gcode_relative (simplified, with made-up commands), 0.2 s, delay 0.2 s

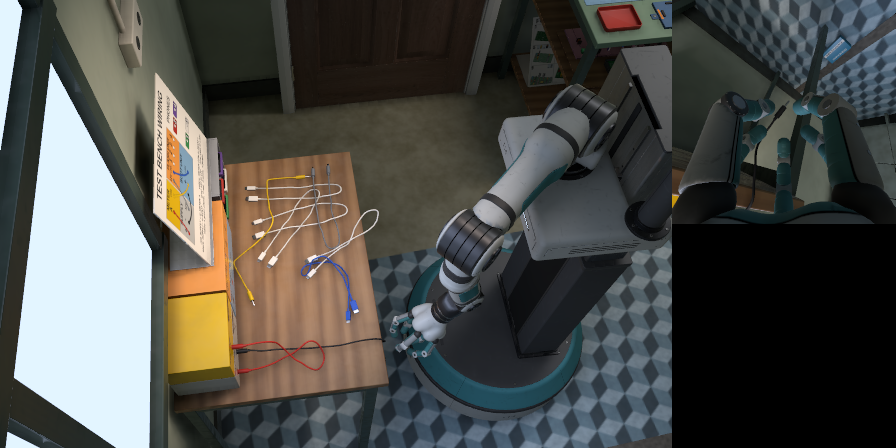R 388 199 682, 53 11 -84, 13 97 20, 45, tips 0 -31 147, 29 -10 147, 18 25 147, -18 25 147, -30 -10 147. Base. Camera 628 781 2360, -5 -49 -87, -99 11 0

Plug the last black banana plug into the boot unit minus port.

G91 G1 X9.6 Y3.4 Z-2.8 A2.7 B0.8 C-3.5 S25.1
M100 (thumb) 0.0 10.1 -4.5
M100 (index) -14.4 4.8 -6.9
M100 (middle) -8.7 -12.9 -6.9
M100 (ring) 9.1 -13.1 -6.9
M100 (little) 14.4 5.3 -6.9
